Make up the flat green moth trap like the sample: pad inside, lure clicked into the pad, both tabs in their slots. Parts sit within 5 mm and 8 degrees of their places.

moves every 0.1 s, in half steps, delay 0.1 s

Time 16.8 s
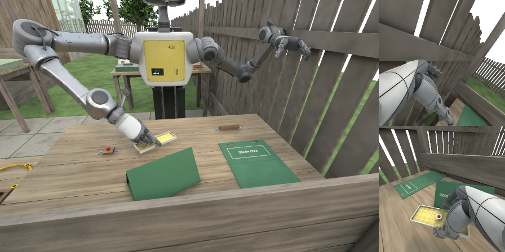C530 R466596390547579539560503420033t513517634i517584635m507549568r489546560e360512425 L616528461472547416408511537104t509510633i525388635m506387635r489387631e598576567

hold
hold
hold
hold
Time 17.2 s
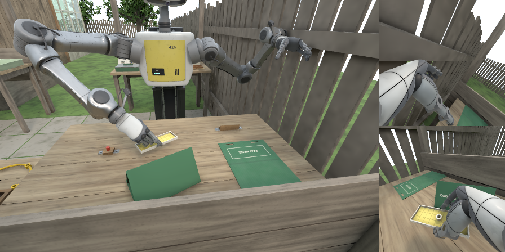C530 R466596390547579539560503420033t513517634i517584635m507549568r489546560e360513425 L616528461472547416408511537104t509510633i525388635m506387635r489387631e598576567

R520488504500502500500
R542478505500506500500
R576468508500512500500
R600466509500516500500
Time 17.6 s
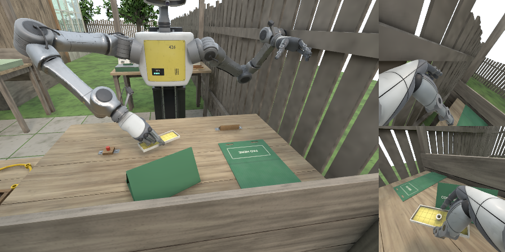C530 R472594390548579538558504419033t513517634i517583635m507549568r489546560e364511423 L616528461472547416408511537104t509510633i525388635m506387635r489387631e598576567

R620466512500518500500
R628472513498520500500
R634480515498520498500e602520463
R634486515498520498500e612522467
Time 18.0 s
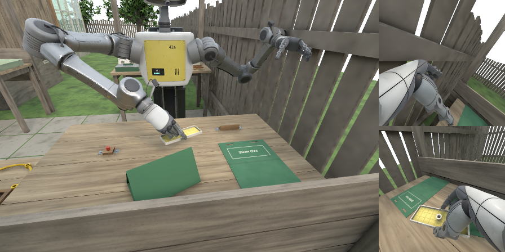C530 R501588392553579531546504411033t513517634i517584635m507549568r489546560e382513416 L617528461472547416408511537104t509510633i525388635m506387635r489387631e598576567

R636494513498520498500e627526472
R636502513500522500500
R634512513500522500500
R632522514498522500500e637550499
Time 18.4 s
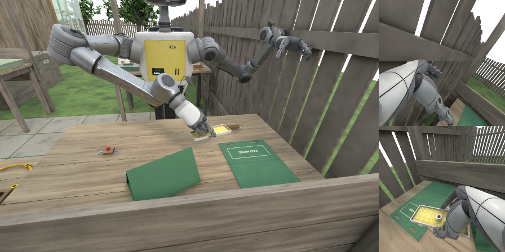C530 R529588394557579524533504406033t513517634i517584635m507549568r489546560e408518411 L617529461472547416408511537104t509510633i525388635m506387635r489387631e597576567

R628538513498520498500e637556509
R624546513498520498500e633564520
R608554511498518500500e621564528
R590554509498516500500t504515498e603564533
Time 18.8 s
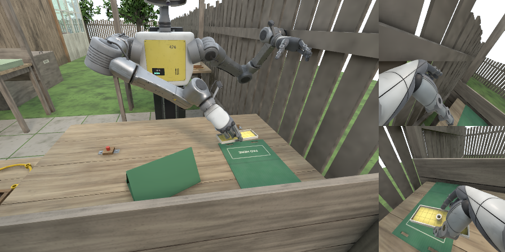C530 R552596395559579517522504403033t513517634i517584635m507549568r489546560e434529414 L617529461472547416408511537104t509510633i525388635m506387635r489387631e598576567

R562540505e572548528
R538528504498508498500t504515498i500486498e549540521
R516514501t504515498e522520513
Rt504515498
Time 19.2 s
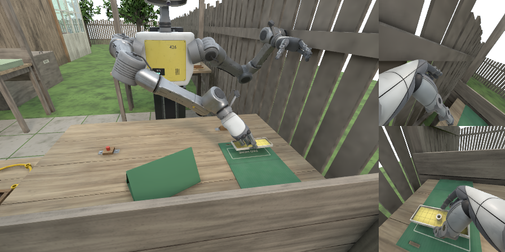C530 R564604396560579513516504401033t513517634i516584635m507549568r489546560e445537418 L617529461472547416408511537104t509510633i525388635m506387635r489387631e598576567

Rt504515498
Rt504515498
hold
R500498502
R498500502
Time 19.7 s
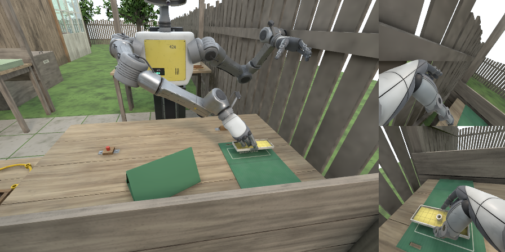C530 R564604396561579512515503401033t513517634i515584635m507549568r489546560e445537419 L617528461472547416408511537104t509510633i525388635m506387635r489387631e597576567

R491512504
R487524505500498500500
R485530505
R489528502500498500500
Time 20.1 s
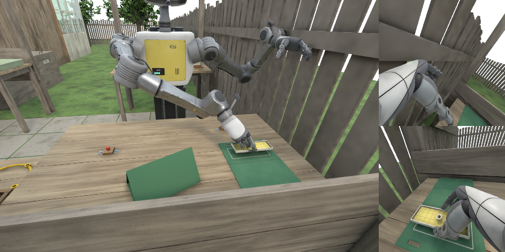C530 R563608397560579513516504401033t513517634i515584635m507549568r489546560e443540418 L617528461472547416408511537104t509510633i525388635m506387635r489387631e597576567

R493524503
R497518503
R497510503
hold
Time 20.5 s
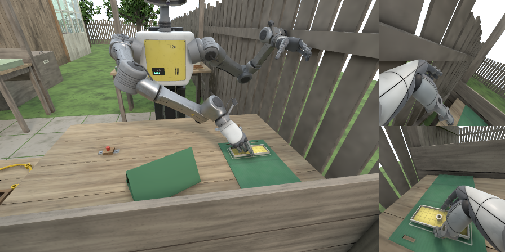C530 R562613397560579513516504401033t513517634i515584635m507549568r489546560e443544419 L617528461472547416408511537104t509510633i525388635m506387635r489387631e597576567

R498500502
hold
R498498502
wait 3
Rt502513499i502488499
R500500502500500502500t501505500i501495500
Rt500499500i499500500
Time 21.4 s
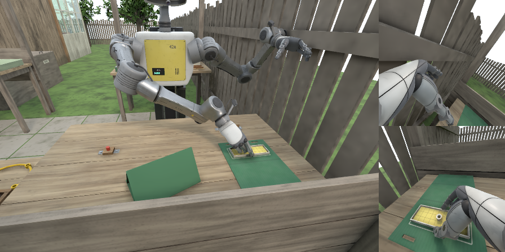C530 R562613397560579513516504401034t513517634i516584635m507549568r489546560e443544419 L616528461472547416408511537104t509510633i525388635m506387635r489387631e597576567

R500498502500498502500i499501500
R498486502
R496472501500500498500t500499500i500501500
R492460500t500498500i501502500
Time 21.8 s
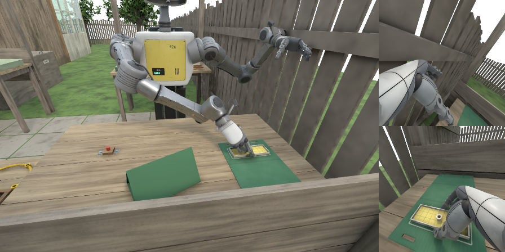C530 R562611397559579513517504402036t513515634i515586635m507549568r489546560e443542418 L617529461472547416408511537104t509510633i525388635m506387635r489387631e597576567

R488456499t499494500i500506500m500499502r500499502e490470492
R488462499t499492500i501509500m500498507r500499505e493470492
R490474500m500498508r501497507e497478495
R492486500m500499508r501498507e498490498
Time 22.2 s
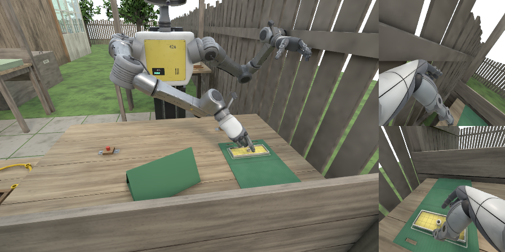C530 R560604396560579513517504401046t512508634i516594636m507547574r489545565e440537417 L616529461472547416408511537104t509510633i525388635m506387635r489387631e598576567

R496492501m500500505r500499505e500496500
Rm500500504r500500504e506502501
hold
R495496503t500501500i500499500
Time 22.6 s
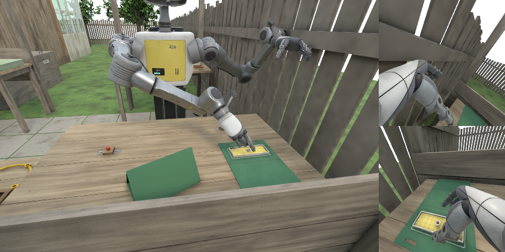C530 R559603396560579513517504401048t511507634i516595635m507547579r489544571e440536417 L616528461472547416408511537104t509510633i525388635m506387635r489387631e598576567

R479490502t501505500i500495500
R455484500500500498500t501508500i500492500e458488487
R421474497t502510500i500489500e427478478
R394468498500498498500t502510500i500489500e403472475
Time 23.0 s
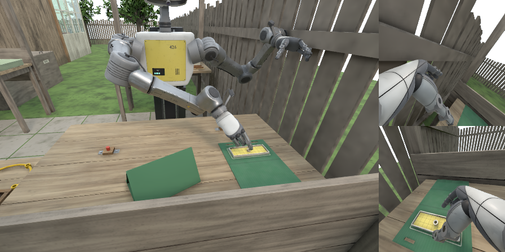C530 R554601396561579513517504401040t512512634i516589635m507547580r489544571e431534414 L617528461472547416408511537104t509510633i525388635m506387635r489387631e597576567

R376468498500498498500t501509500i500489500e382472479
R369472498500496498500t501508500i500495500e372476487
R365476499502496498500t499497500e370478494
R363482499502498498500t500502500i501493499m500500499r500500499e366482506
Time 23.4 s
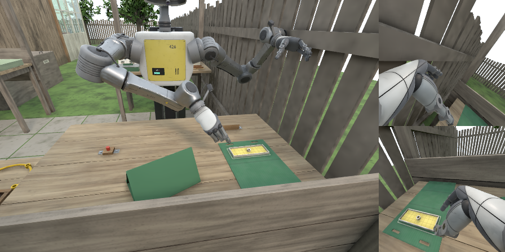C530 R526594396562578514518503402024t514522634i516578636m507547580r489544571e405529411 L616528461472547416408511537104t509510633i525388635m506387635r489387631e597576567

R363484499502498498500t500499500i500498500m500501500r500500501e366484514
R361488499502498498500t501504500r500500501e365484526
R361492499502496498500i500499500m500500501r500500501e365486536
R362494497t501508499i501492498m500500498r500500498e367484545
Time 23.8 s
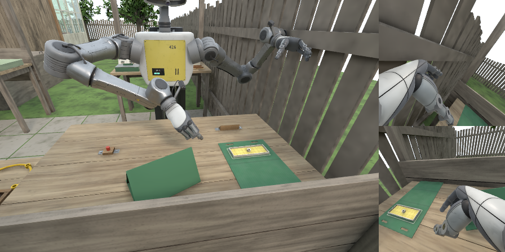C530 R502592395562577515519504402023t514523634i516576636m507547580r489543572e378526416 L616528461472547416408511537104t509510633i525388635m506387635r489387631e597576567

R361498499502498498500t500502500i499500500m500500501r500500499e371488556
R361500499503498497500i499503500m500500501e377484566
R361502499i499505501r500500501e384482573
R361504499500496498500e390482581
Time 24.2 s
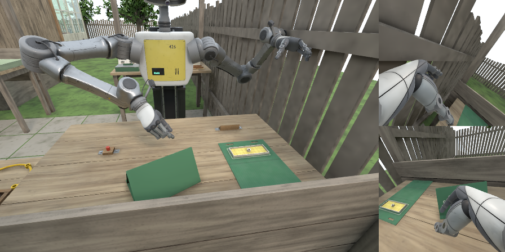C530 R474592395564575516520504402019t515526634i516575635m507547580r489543571e352523429 L616528461472547416408511537104t509510633i525388635m506387635r489387631e597576567

R362506497500496498500
R362508497
R362508497503498497500
R365512498
